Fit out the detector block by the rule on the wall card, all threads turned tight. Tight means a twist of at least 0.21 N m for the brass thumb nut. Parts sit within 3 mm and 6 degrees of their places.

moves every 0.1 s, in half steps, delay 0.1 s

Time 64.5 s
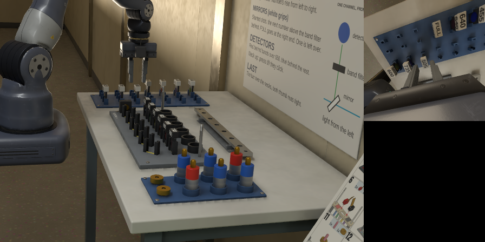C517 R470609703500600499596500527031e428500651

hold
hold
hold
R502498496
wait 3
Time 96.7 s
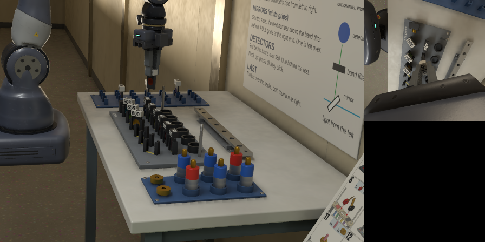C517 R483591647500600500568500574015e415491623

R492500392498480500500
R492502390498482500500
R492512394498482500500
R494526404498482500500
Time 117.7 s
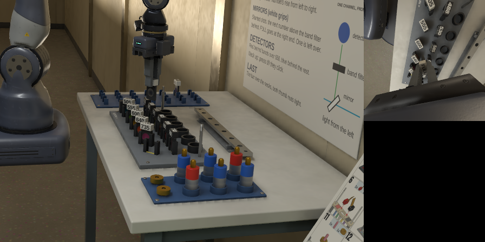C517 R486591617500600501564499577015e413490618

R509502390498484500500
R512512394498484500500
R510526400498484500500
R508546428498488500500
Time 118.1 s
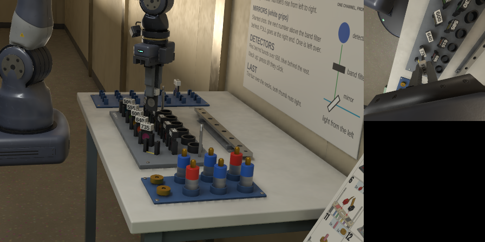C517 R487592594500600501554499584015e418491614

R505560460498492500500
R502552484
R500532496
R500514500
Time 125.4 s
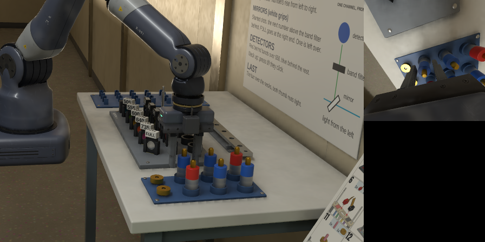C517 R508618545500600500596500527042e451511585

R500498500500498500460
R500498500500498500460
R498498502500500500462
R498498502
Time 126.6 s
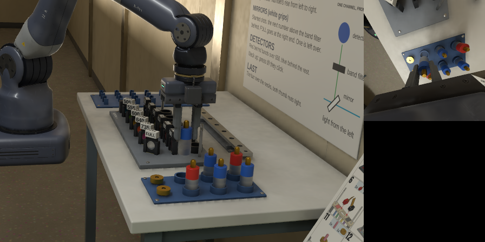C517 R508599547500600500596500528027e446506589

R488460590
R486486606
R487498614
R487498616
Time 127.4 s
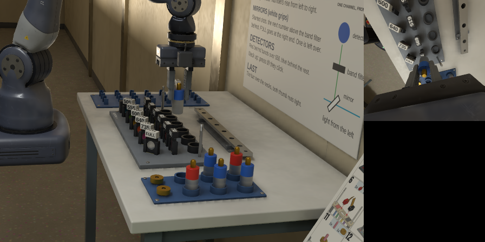C517 R503591592500600499596500528027e431495610

R487498612
R487498616
R487500612
R487500612
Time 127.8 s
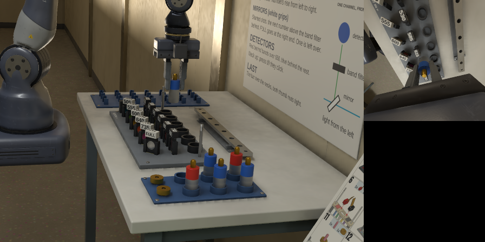C517 R500591617500600499596501528027e426493617

R487498614
R487498614
R487500614504500500500
R489504610
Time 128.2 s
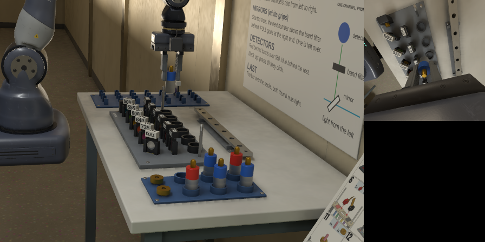C517 R497591641500600499596501528027e425493623

R490522604
R490546588
R493566552
R498574516
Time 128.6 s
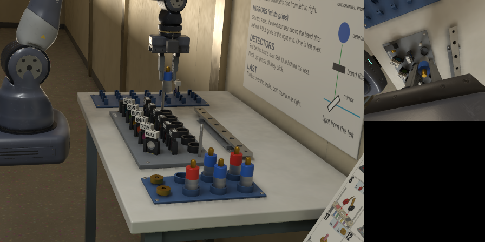C517 R495598662500600500596501528027e429495631

R502560500
R502538498
R500516498
hold
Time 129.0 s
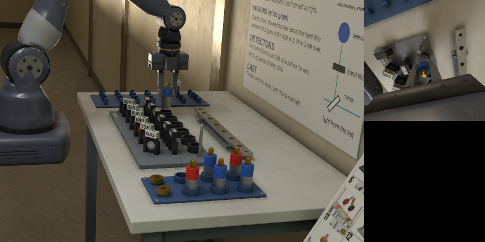C517 R495610663499600500596501528027e436498634

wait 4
R500498496
hold
hold
hold
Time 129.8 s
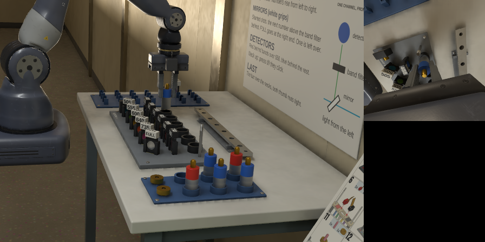C517 R495610662500600500596500528027e436498634

R500504498
R500508496
R498510496
R498510498
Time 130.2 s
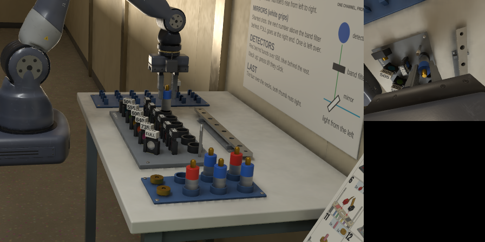C517 R495611662500600500596500528027e437498634

R498512500
R500516498
R500522498
R498524498
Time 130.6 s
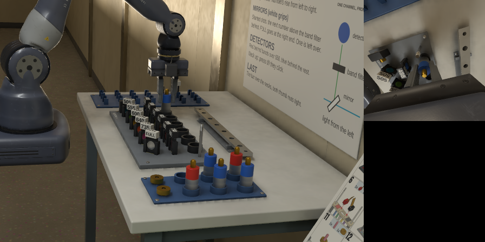C517 R495614662500600500596500528027e438499635

R498522498
R498520498
R498520496
hold
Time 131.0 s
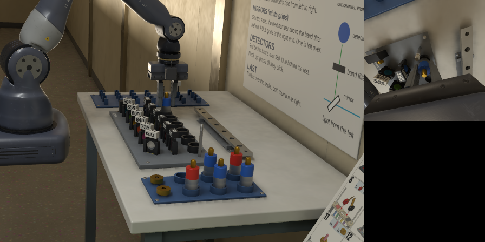C517 R495616662500600500596500528027e440500636

hold
R498508496
R498496496
R498494496
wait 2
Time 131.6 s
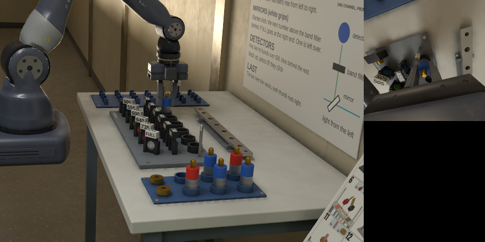C517 R495616662500600500596500528027e440500636

R498496496500500500515
R498498496
R500500498
hold
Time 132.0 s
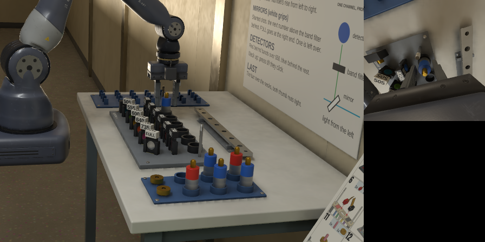C517 R495616662500600500596500528042e440499636

hold
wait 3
R500478498
R500452496
R502426486
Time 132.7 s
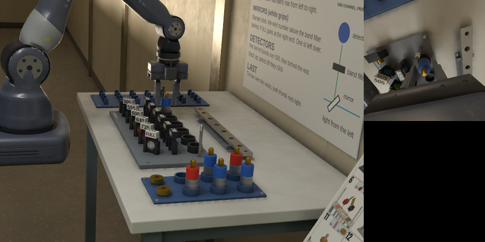C517 R495615662500600500596500528042e439499635

R505418470
R515442440
R522476409
R526494395
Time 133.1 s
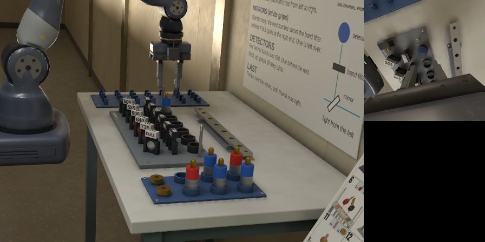C517 R497600655500600501596499528042e431495629

R526498393498500500500
R526500391
R526502395
R526500393
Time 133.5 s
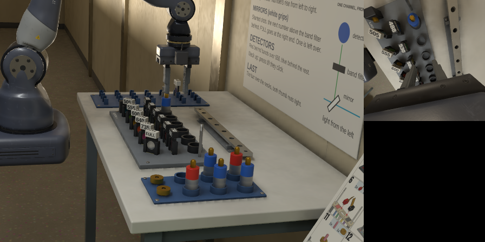C517 R502599633500600501596500528042e432495622

R526500393
R526500395
R526500395
R526500393
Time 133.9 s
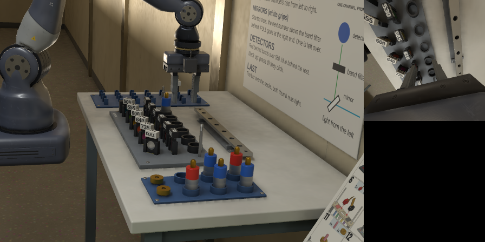C517 R508599610500600501596500528042e437496615

R526500395
R528500393
R526500395
R526500395
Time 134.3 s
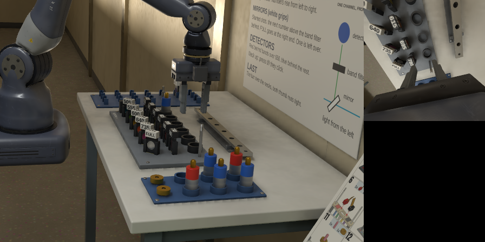C517 R514599587500600501596500528042e443500607

R526500395498502500500
R526500395
R524504397
R520514416
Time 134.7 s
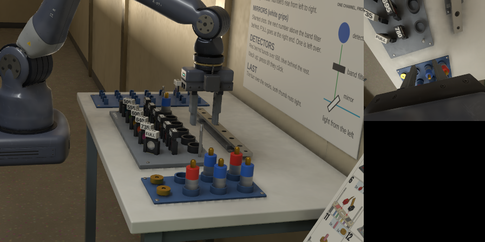C517 R520599564500600501596500527042e450506596

R515524438
R507528464
R502524488
R500512500
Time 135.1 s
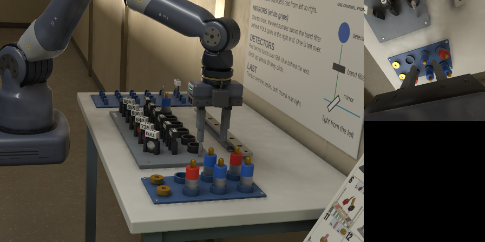C517 R523604550500600501596500527042e456513588

hold
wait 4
R498500502
hold
R498498502
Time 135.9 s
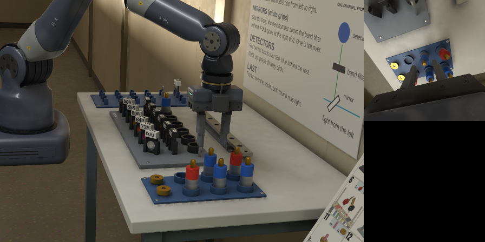C517 R523606550500600500596500527042e456513588

hold
hold
R500512500500498500500
R500528500500498502500
R500542500
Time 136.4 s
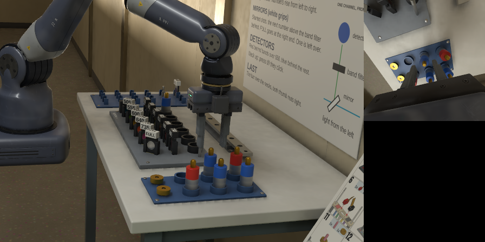C517 R523608550500600500596500528042e456514588

R498548502
R498538502
R498524500
R498510500
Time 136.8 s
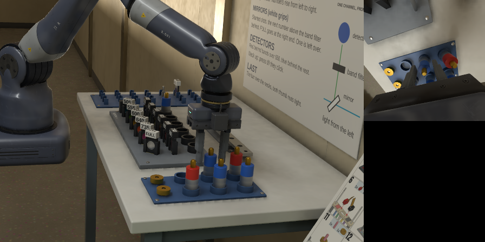C517 R523617550499600500596501528042e459517586

R498502500
hold
R498500500500500500460
R498500502500500500460
R498498502500500500460
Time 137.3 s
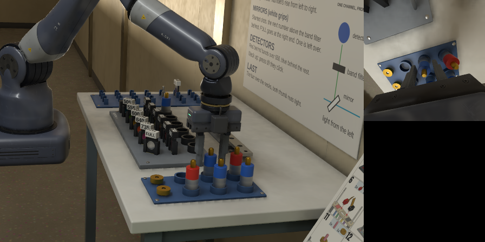C517 R523618550499600500596501528041e460518586

hold
hold
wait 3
R500476500
R500448500
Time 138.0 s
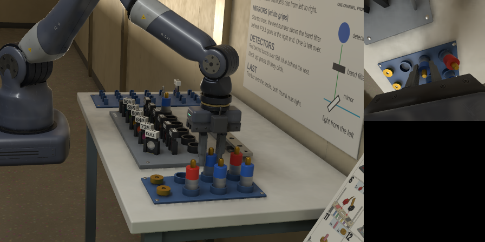C517 R523618550499600500596501528027e460518586

R498416500
R496402504
R491402528
R485422556
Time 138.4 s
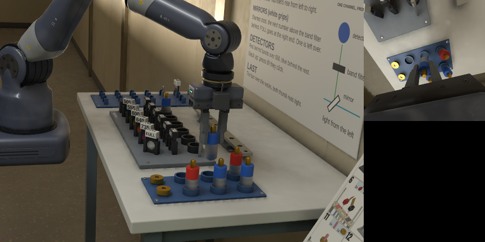C517 R523602550499600500596500528027e455512589

R478452585
R474484599500500500500
R472498609
R473498611
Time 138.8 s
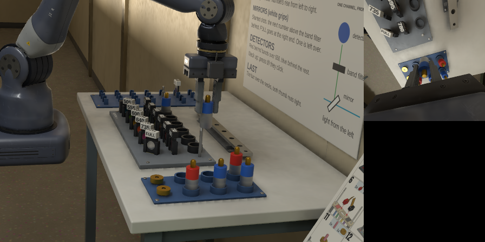C517 R519591566499600500596501528027e447504599

R472498609
R472498607
R470498609
R472498609
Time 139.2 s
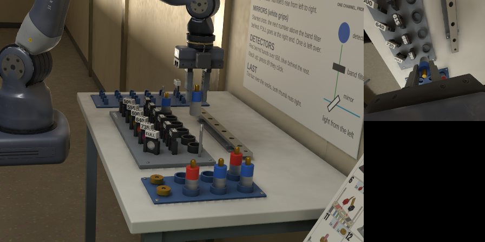C517 R513591590499600499596501528027e439498609

R472498609
R470498609502500498500
R472498607
R472500609
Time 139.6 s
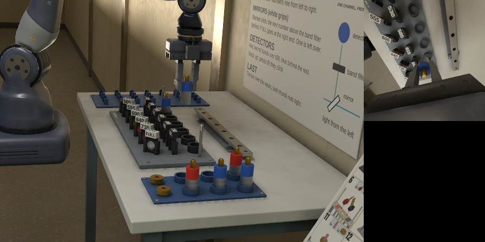C517 R507591614500600499596500528027e432495617

R472500609
R472502605
R476524597
R482550576
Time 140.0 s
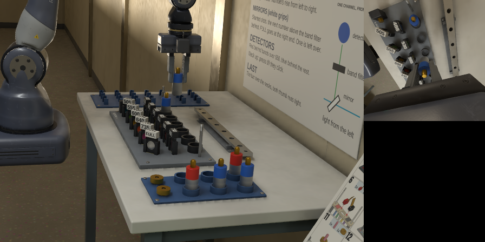C517 R501591637500600499596500528027e428493623

R489570544
R496574514
R500558500
R500534498
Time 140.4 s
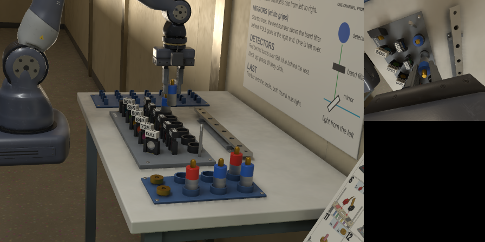C517 R499605648500600500596500528027e434496628

R498514498
hold
hold
hold
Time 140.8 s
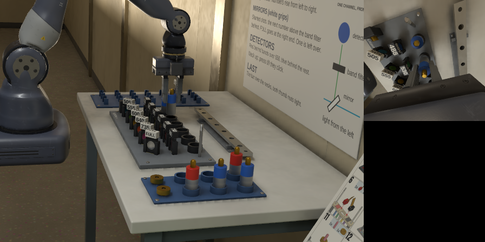C517 R499610648500600500596500528027e437497629

hold
hold
R502500496
hold
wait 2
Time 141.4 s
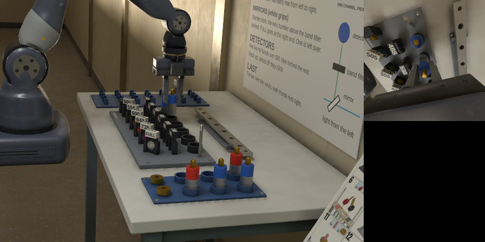C517 R499610648500600500596500528027e437497629

R498502500
R498508500
R498516500
R498520500
R498524500
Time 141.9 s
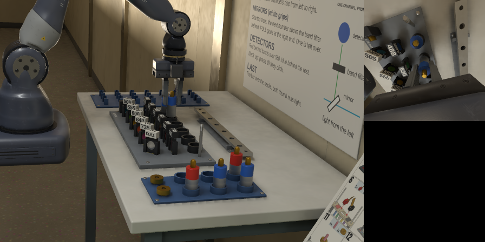C517 R499612648500600500596500528027e438498629

R500526498
R500524498
R498518498
R498518498
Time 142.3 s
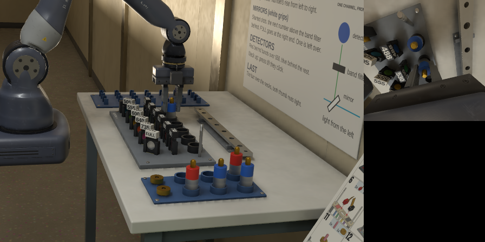C517 R499616648500600500596500528027e441499630

hold
hold
R498506498
R498494498
R498492498
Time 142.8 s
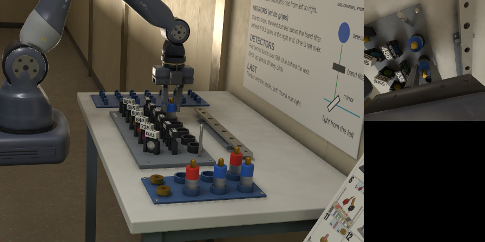C517 R499616648500600500596500528027e441499630

hold
hold
R498494498500500500515
R498496498
hold
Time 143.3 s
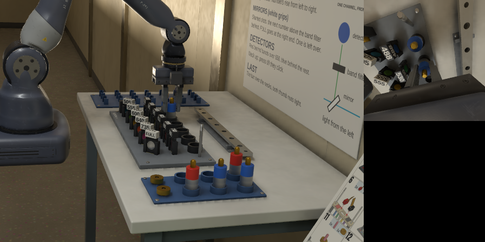C517 R499616648500600500596500528027e441499630

hold
hold
hold
hold
R500478498
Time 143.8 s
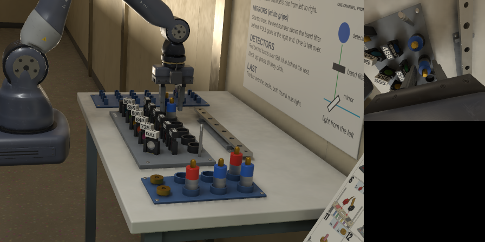C517 R499616648500600500596500528042e441499630

R500454496
R502430484
R507418468
R515442436
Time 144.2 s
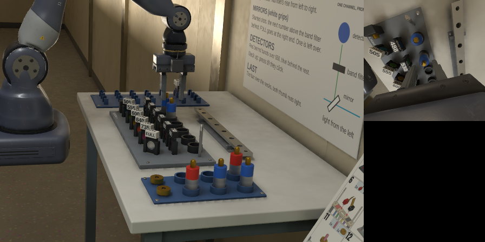C517 R499605646500600500596500528042e436496628

R522478407
R526496393
R528500391
R528500391
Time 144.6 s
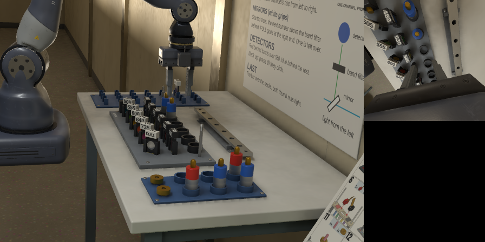C517 R504599626500600501596500528042e433495622

R526500393
R526500391
R526502391
R526500393
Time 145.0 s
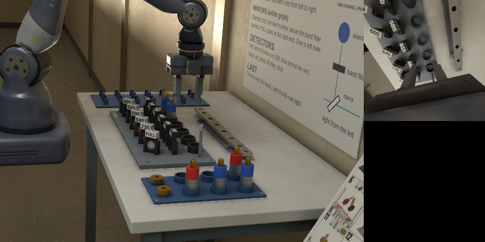C517 R510599603500600501596500528042e438497614

R526500393
R526500395
R526502393498502500500
R526500393
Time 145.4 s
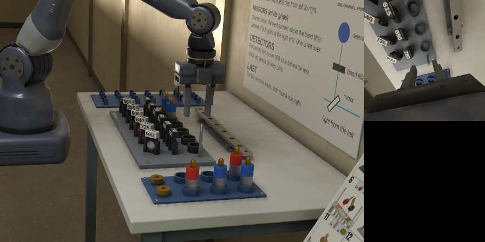C517 R516599580500600501596500528042e444501605

R526500393
R526500395
R526500397
R526500395
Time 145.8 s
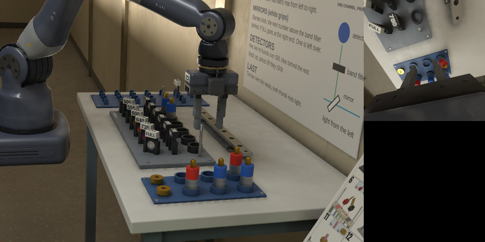C517 R522599557500600501596500527042e452508594

R524502399
R520512416
R514524434
R509528464
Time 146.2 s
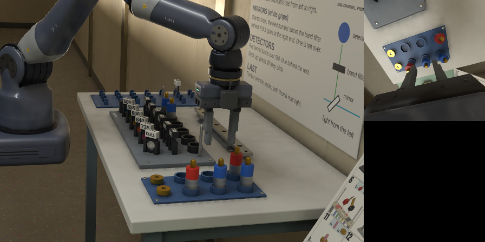C517 R527601537500600501596500527042e458518582

R502524488
R500512498
R498504500
hold
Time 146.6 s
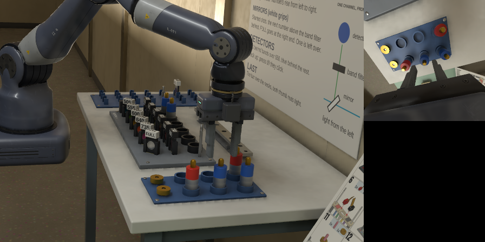C517 R528606533500600500596500527042e461523579

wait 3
R498498502
R498498504
hold
hold
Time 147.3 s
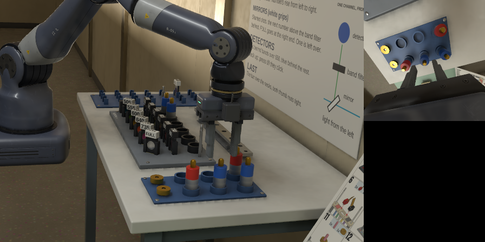C517 R528606534500600500596500527042e461523579

hold
R498512500500498502500
R498528500
R500542502
R498546502
